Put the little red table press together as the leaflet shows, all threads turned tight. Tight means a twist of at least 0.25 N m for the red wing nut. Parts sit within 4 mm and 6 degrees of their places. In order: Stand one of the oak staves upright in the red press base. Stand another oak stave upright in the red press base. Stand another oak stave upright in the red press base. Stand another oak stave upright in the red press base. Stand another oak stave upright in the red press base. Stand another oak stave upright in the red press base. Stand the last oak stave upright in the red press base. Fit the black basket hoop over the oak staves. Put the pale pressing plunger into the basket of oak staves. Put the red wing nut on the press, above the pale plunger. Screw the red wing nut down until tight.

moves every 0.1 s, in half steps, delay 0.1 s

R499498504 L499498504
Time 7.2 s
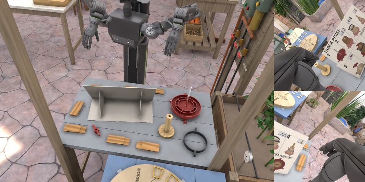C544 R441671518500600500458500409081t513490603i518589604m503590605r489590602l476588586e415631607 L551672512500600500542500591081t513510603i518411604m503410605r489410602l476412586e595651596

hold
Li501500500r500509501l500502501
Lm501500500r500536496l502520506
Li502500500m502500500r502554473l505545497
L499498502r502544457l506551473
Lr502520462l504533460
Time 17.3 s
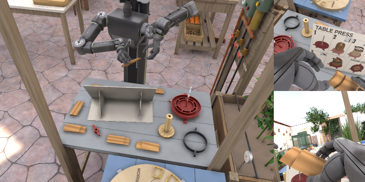C544 R493704522566537435452454425045t513509605i520567605m505566605r492535547l482535543e404715581 L517686518427568511458443570029t513481605i520440606m505440605r492466555l482468550e588644588

L491502505503492505500
hold
hold
L500498503500500500500
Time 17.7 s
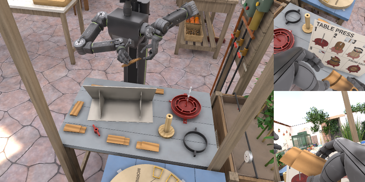C544 R494704522566537435452454425045t513509605i520567605m505566605r492535547l482535543e404715581 L516687518424565509456439566029t513481605i520440606m505440605r492466555l482468550e588644588

L497500503
L488512506505500504500
L474526507508500506500
L467534509509502505500
L464534509507502504500
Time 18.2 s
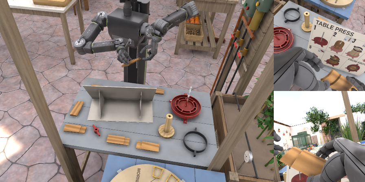C544 R494704522566537435452454425045t513509605i520567605m505566605r492535547l482535543e404715581 L514689519423563510457437565029t513481605i520440606m505440605r492466555l482468550e588644587

L464530509
L467526509
L477516507
L488508506
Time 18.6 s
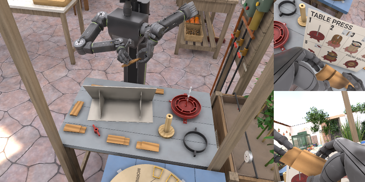C544 R494704522566537435452454425045t513509605i520567605m505566605r492535547l482535543e404715581 L508694520422562513458434563029t513481605i520440606m505440605r492466555l482468550e586643582

hold
Lt500497500i500504500m500503500
Lt500495500i500506500m500505500
Lt500495500i500506500m500505500
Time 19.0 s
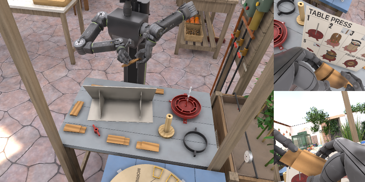C544 R494704522566537435452454425045t513509605i520567605m505566605r492535547l482535543e404715581 L507695520422562513458434563028t513481605i520441606m505441605r492466555l482468550e585642582

Lt500495500i500506500m500505500
Lt500496500i500506500m500505500
Lt500496500i500506500m500505500
Lt500495500i500507500m500505500
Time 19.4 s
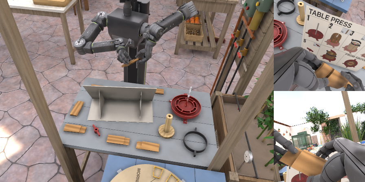C544 R494704522566537435452454425045t513509605i520567605m505566605r492535547l482535543e404715581 L507695520422562513458434563015t513475605i520449606m505447605r492466555l482468550e585642582

Rt500521496m501490497r499501500 Lt500495500i500507500m500505500
Lt500495500i500506499m500505500
Lt499500500i500502499m500506500
Lt500497499i499503499m500501499
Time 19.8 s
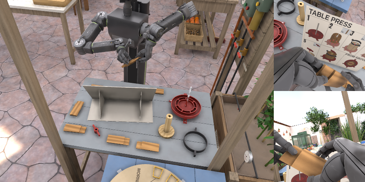C544 R493704522566537435451454425045t512509604i520567605m506566605r491536547l481535543e404715581 L507695520422562513458434563006t513472605i521454607m505453606r492466555l482468550e585642582

Lt501489497i498507498m500503498r500500499
Lt502481494i498510497m500505497r500500497l500500498
Rt502520497 Lt503479492i497512496m499508496
Lt502480492l501500498
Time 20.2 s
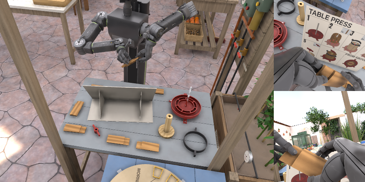C544 R494704522566537435451454425044t512510604i520567605m506566605r491536547l481535543e404715581 L507695520422562513458434563004t513471605i521455606m506454605r492466554l482468549e585642582

Lr500500498l501500498
Lr500500498
Lr500500498l500500498
hold
Lt503480492r500500498l500500498
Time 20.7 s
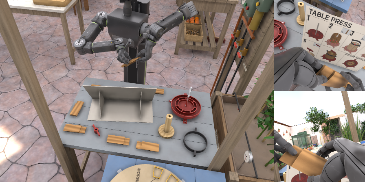C544 R494704522566537435451454425044t512510604i520566606m506565605r491536547l481535543e404715581 L507695520422562513458434563003t512470605i520456606m505454605r492466551l483467546e585642582

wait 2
Li497512495r500499498l500499499
Rt503520497m499490498 L499496504
L498496506
hold
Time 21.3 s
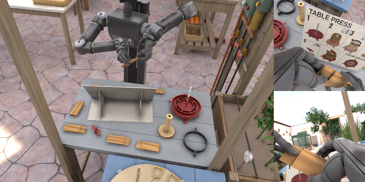C544 R494704522566537435451454425044t512510604i520566606m506565605r491536547l481535543e404715581 L507695520422562513458434563003t513471605i521456606m505454605r492466548l482467544e585642582

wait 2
Rt502515499i499492499m499493499
R497498503t501505500i500497500m500498500
Rt500499500i500501500m500501500
R495496506t500499500i500502500
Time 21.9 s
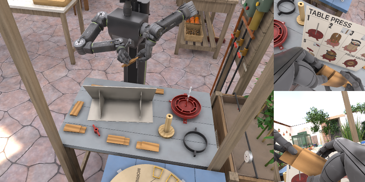C544 R494704522566537435452454425044t513509604i520566606m505565605r491536547l481535543e404715581 L506695520422562513458434563003t513471605i521456606m505454605r492465548l482466544e585642582

R484488520t500499500i500502500m500502500
R467480537t500498500i500503500m500503500
R454472550t500495500i500506500m500507500r500499501l500499501
R446474554500500503500t500497500i500503500m500504500e447484527 L504500501500498497500
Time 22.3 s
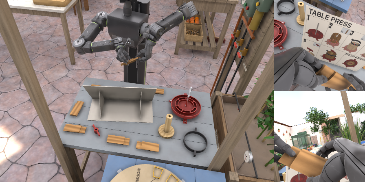C544 R491702524566537434451454425050t513506604i520569606m506568605r491536547l481535543e401715582 L506695520422562513459434563003t512470605i521456606m505454606r492465548l482466544e585642582

R435496545507500513500t500494500i500507500m500508500r500498505l501498503e433476535 L526512490500496484500
R423524535515500525500t500496500m500506500l501499504e425466545 L553528476500492469500e489492491
R414544526521500535500e420464554 L572540466501490457500e485492483
R411554523524500537500e422460558 L580546462501488452500e487498474
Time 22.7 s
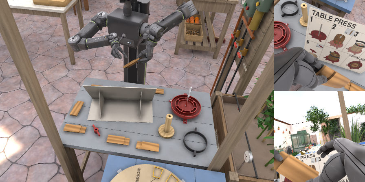C544 R481701532563543436454454424063t513501604i520576606m506576605r491534551l482533546e391712588 L510697519427567512453437562003t512471605i521456606m505454606r492465548l482466544e584641582

R411554523525500539500r500500502l500500501 L583546462499486450500e482496472
R411556523527500540500t500501500l500500501 L583546462499486450500t505480492m500509495r500499499l500499499e481498466
R413554522527500540500l500500501 L583546462499488450500e472492464
R415556519527500540500r500500502l500500501 L581548460500488449500e461484463
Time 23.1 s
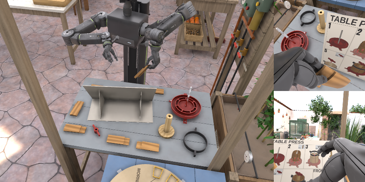C544 R468710535553561442463455419065t513500604i520578606m506578605r491534553l482534547e379706597 L523705513444582509436450558003t512471605i521456606m505454606r492465548l482466543e582641578

R421556515525500539500l500500501 L581548460500488449500e456484459
R429558512527500540500 L581548460500486449500e461496453
R437558508527502540500l501500501 L583550462499488448500e460502447
R445560504528502538500 L583550462499488448500
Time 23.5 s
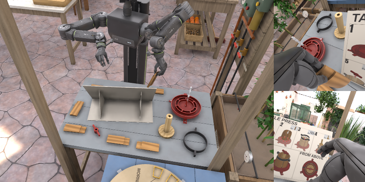C544 R453720537537580452473460412065t513501604i520578606m506578605r491534555l481534549e371700606 L537713506468595507421470553003t513471605i521456606m506454605r492465547l482465543e576639571

R453562501528502538500 L581550460500488449500
R458562497529502537500l500499501e512474482 L581550460499488450500
R467564493529502537500e521462468 L580552459499488450500
R475564490529504537500e532454454 L577548462498488452500
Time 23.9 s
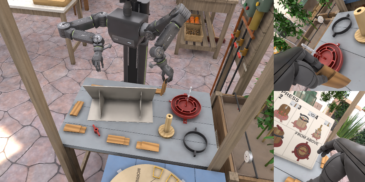C544 R442733538515593467481470406065t513501604i520578606m506578605r491534555l482533550e371696606 L554723498499600506411497546003t513471605i521456606m506454605r492465547l482465543e569640562

R483566483529504537500e540452445 L556534473498492465500
R488566480529504537500e556454435
R492566478531504535500e563456432 L510504498
R494566479529506534500e571460432 L502500504500500497500
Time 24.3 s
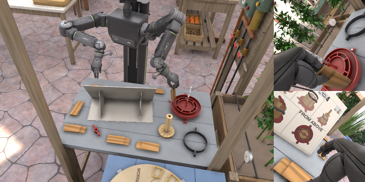C544 R438744535494598484484483403065t513501604i520578606m506578605r491534555l482533550e377689598 L565730493521598507410516541003t513471605i521456606m506454605r492465547l482465543e561643553

R494566479529506534500e578468432
R494564479528504533500e579474438
R496546486521502525500
hold
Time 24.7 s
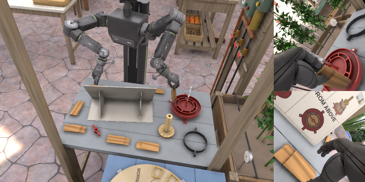C544 R437756532474596501483497401065t513501604i520578606m506578605r491534555l482533550e390683587 L565730493522597507410517541003t513471605i521456606m506454605r492465547l482465543e561643553

hold
hold
hold
Lt505480492i495512495m499508496r499499500l500499500
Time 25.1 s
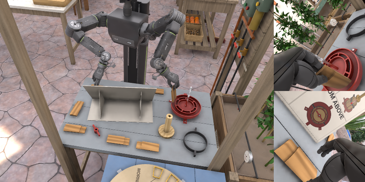C544 R436759531468594506483500401065t513501604i520578606m506578605r491534555l482533550e394682584 L565730493522597507410517541003t513471605i521456606m506454605r492465547l482465543e561643553

L506500499500494500500
L515500494501484498500
L522502492503480500500
L523504491501484498500
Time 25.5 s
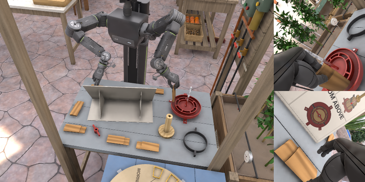C544 R436759531468595506483500401065t513501604i520578606m506578605r491534555l482533550e394682584 L565730493522597507410517540003t514470605i518455606m506455605r491464547l482465543e561643552

L522506492
L522506492
L517506495t502481492m499506497
L510506498500500500500
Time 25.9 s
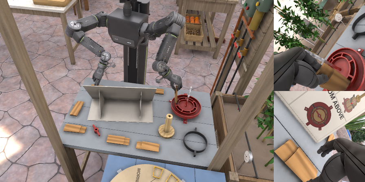C544 R436759531468595506483500401065t513501604i520578606m506578605r491534555l482533550e394682584 L570731491521597510407517532003t515470605i517454606m506456605r491464547l481465543e561646550

L504506501
L500506503t501481493
L497506503500498500500
L496504502500496500500
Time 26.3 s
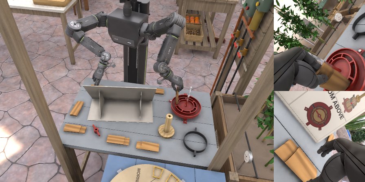C544 R436759531468595506483500401065t513501604i520578606m506578605r491534555l482533550e394682584 L571733490521597510407517532003t514470604i517454606m506455605r491464547l481465543e562647550

L497502497502492501500
L502502494502488507500
L509504492502490510500t500481492i500514495
L515504497501494514500
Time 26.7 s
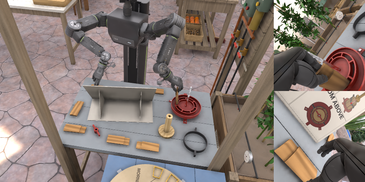C544 R436759531468595506483500401065t513501604i520578606m506578605r491534555l482533550e394682584 L571733490520597512405516528003t514470605i517454606m506455605r491464547l481465543e561648548

L519506502499498514500
L519508505497498516500i498509496
L518502510496500515500
L517500514491500514500
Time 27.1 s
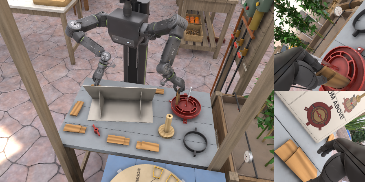C544 R436759531468595506483500401065t513501604i520578606m506578605r491534555l482533550e394682584 L573734489512599512404508526003t511471605i520458606m506454605r491464547l481465543e566649550

L519502518489502514500t504479492i498506497
L518506520487502516500
L515508517490502512500
L510510513494502508500
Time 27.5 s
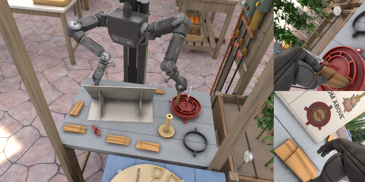C544 R436759531468595506483500401065t513501604i520578606m506578605r491534555l482533550e394682584 L576734490505600507403503526003t511472605i520458605m506455605r491464547l481465543e572649555

hold
hold
hold
hold
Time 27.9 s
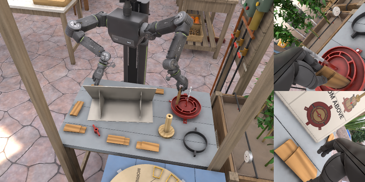C544 R436759531468595506483500401065t513501604i520578606m506578605r491534555l482533550e394682584 L577734492500600503404499527003t512472605i520458605m506455605r491464547l481465543e575649558

L501494506e493492499
L498480506501500498500
L489476507502500494500
L478478505503500487500t505478492m498507496
L464488507504500483500
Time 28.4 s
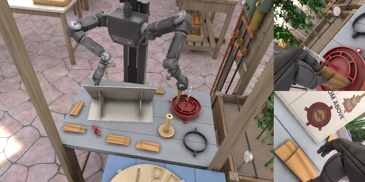C544 R436759531468595506483500401065t513501604i520578606m506578605r491534555l482533550e394682584 L577733492500600504404499527003t511472605i520458605m506455605r491464547l481465543e574647558

L454496506505500478500
L452502508506498477500
L455504507506498477500m500506497
L468504505
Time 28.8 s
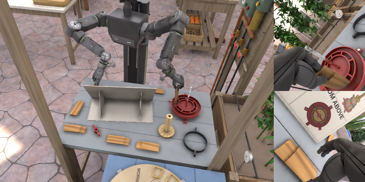C544 R436759531468595506483500401065t513501604i520578606m506578605r491534555l482533550e394682584 L571731493512599507404510527003t511472605i520458606m504455605r491464547l481465543e566645554

hold
hold
hold
hold
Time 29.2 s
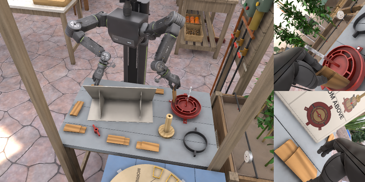C544 R436759531468595506483500401065t513501604i520578606m506578605r491534555l482533550e394682584 L567732493519598509405516526003t511472605i520457606m504455605r491464547l481465543e561645550

hold
L500496503
hold
hold
hold
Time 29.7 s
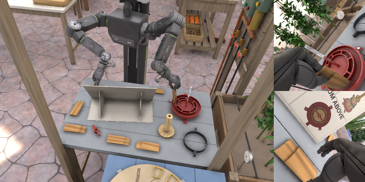C544 R436759531468595506483500401065t513501604i520578606m506578605r491534555l482533550e394682584 L567732493519598509405516526003t512472605i520457606m504454605r491464547l481465543e561645550

hold
L505494497500504497500
L509490492498508496500t506478492
L514494489
L515498491
L518504494
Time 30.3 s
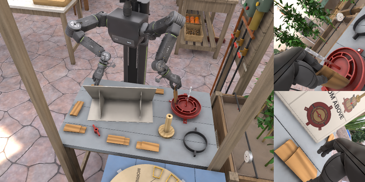C544 R436759531468595506483500401065t513501604i520578606m506578605r491534555l482533550e394682584 L568731492520598508406517529003t512471605i520457606m504454605r491464547l481465543e561645551

L517506495
L513506497
L506506499
L502506501
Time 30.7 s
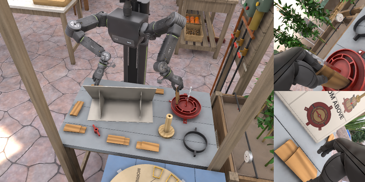C544 R436759531468595506483500401065t513501604i520578606m506578605r491534555l482533550e394682584 L571732490520598508406517530003t513471605i520457606m504454605r491464547l481465543e562646550

L499506502
L496504502500498500500
L494502501499494502500
L500502497501490506500
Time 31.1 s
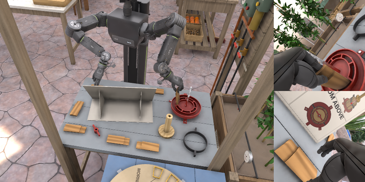C544 R436759531468595506483500401065t513501604i520578606m506578605r491534555l482533550e394682584 L571734490520598508406517529003t513471605i520456606m504454605r491464547l481465543e562647549

L507502495502488510500
L514502496503492513500
L516502500500496513500
L515500504499500514500
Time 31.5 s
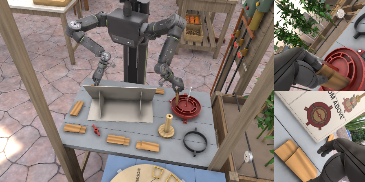C544 R436759531468595506483500401065t513501604i520578606m506578605r491534555l482533550e394682584 L572734489516598510404513524003t513471605i520456606m504454605r491464547l481465543e564649549

L515500507496500515500t504478491
L517500511493500515500
L519502515490502515500
L517502517489502514500e534498531
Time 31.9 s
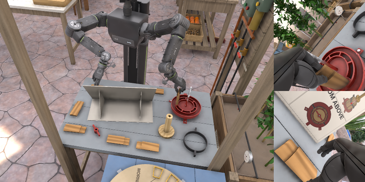C544 R436759531468595506483500401065t513501604i520578606m506578605r491534555l482533550e394682584 L574735489507599508403505524003t512471605i520456606m504454605r491464547l481465543e569650552

L516502518487502513500e532498531
L510500513490502510500e519498521
Le512500510
L502498504499500502500
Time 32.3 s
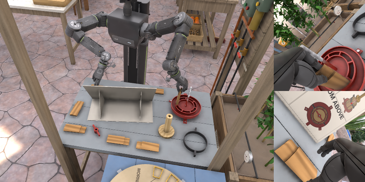C544 R436759531468595506483500401065t513501604i520578606m506578605r491534555l482533550e394682584 L577736491500600502403500525003t512471605i520456606m504454605r491464547l481465543e575649557

hold
hold
hold
L497500503498504499500
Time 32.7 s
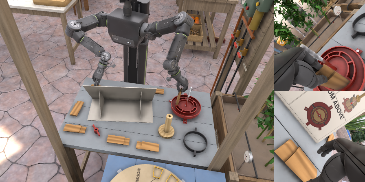C544 R436759531468595506483500401065t513501604i520578606m506578605r491534555l482533550e394682584 L577736492499600501403499525003t512471605i520456606m504454605r491464547l481465543e575649558

L496504505498506499500t504477490
L496506505497508497500
L496506505497508497500t503483494i499507498m500506498
Lt501494498i500502499m500502499
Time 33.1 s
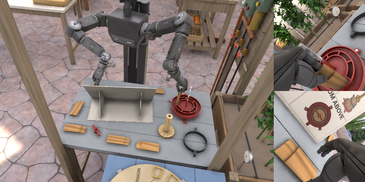C544 R436759531468595506483500401065t513501604i520578606m506578605r491534555l482533550e394682584 L577737492500600500404500528003t512470605i520456606m504454605r491464547l481465543e576649558

Lt500501500i499500500m500500499
Lt500502500i499499500m500499499
L499490504t500502500i499499500m500498500
L496464505t500502500i500498500m500497500
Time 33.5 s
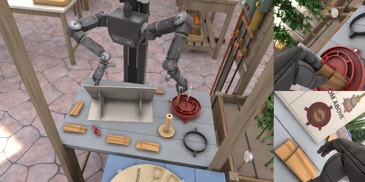C544 R436759531468595506483500401065t513501604i520578606m506578605r491534555l482533550e394682584 L577737492500600499405501530007t512473605i520454607m505452605r491464547l481465543e576649558

L495432506t500505500i499494500m500495500r500501501l500501501
L493404505t500508499i499488499m500491500r500500503l501502502
L493392505t500505499i500488499m500493500r500501504l501503503
L496384505t500501500i501494499l501501504e488462540
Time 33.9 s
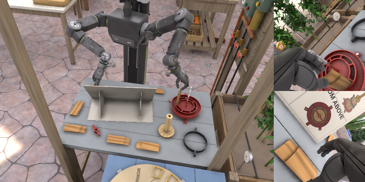C544 R436759531468595506483500401065t513501604i520578606m506578605r491534555l482533550e394682584 L576726492500600499405501530021t512479605i519446606m505445605r491464549l482466544e576645562

L496382505r500502504e487462538
L497378503m501500500r500501504l500500503e485464537
L497382503r500501503l500501502
L497414503l500500501
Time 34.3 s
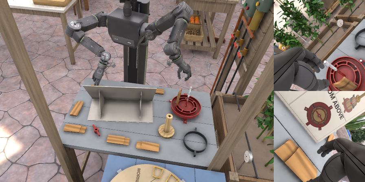C544 R436759531468595506483500401065t513501604i520578606m506578605r491534555l482533550e394682584 L576709492500600499404501530024t512479605i520442605m505443605r491466553l482467548e574639569

Lr500500501l500500501
L500484503
hold
L500498503l501500501
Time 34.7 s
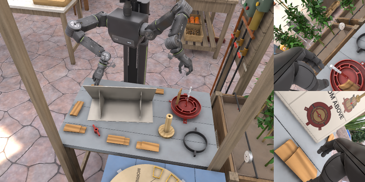C544 R436759531468595506483500401065t513501604i520578606m506578605r491534555l482533550e394682584 L576699492500600499405500530023t512478605i520442605m506443605r491466555l482467549e573637572

hold
hold
hold
L497500503
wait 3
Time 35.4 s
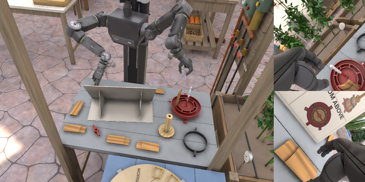C544 R436759531468595506483500401065t513501604i520578606m506578605r491534555l482533550e394682584 L575699492500600499405501530023t512478605i520442605m506443605r491466555l482467550e573637572

B500501501
B497508508
B492520522
R504498501 B485534537
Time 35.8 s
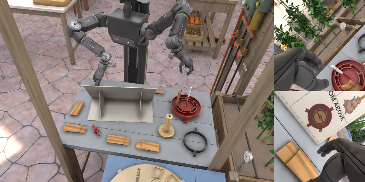C544 R439759530468595505485500401065t513501604i520578606m506578605r491534555l482533550e395682583 L578698493501600499404501528023t512478605i520442605m506443605r491466555l482467550e575637572

B480545550
B476553557
B475555560
B477552556
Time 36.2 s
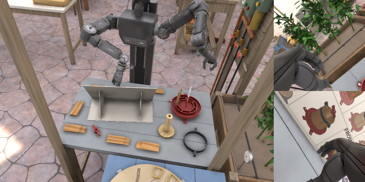C544 R477759524467595501499500400065t513501604i520578606m506578605r491534555l482533550e422682571 L620699508500600499401500514023t512478605i520442605m506443605r491466555l482467550e601637584

B481544548
B486532536
B492518521
hold
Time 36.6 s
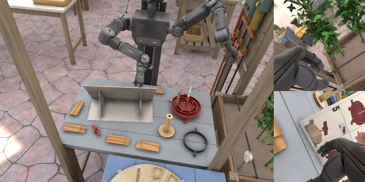C544 R510759523467594497511500401065t513501604i520578606m506578605r491534555l482533550e452682563 L655699525500600499400500502023t512478605i520442605m506443605r491466555l482467550e628636600

hold
hold
hold
hold
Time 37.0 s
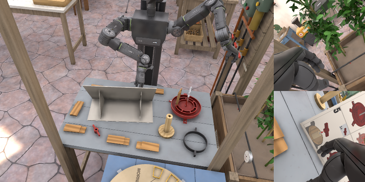C544 R509759523468595497512500401065t513501604i520578606m506578605r491534555l482533550e454682562 L654698525501600499400501501023t512478605i520442605m506443605r491466555l482467550e630636601

hold
hold
hold
hold
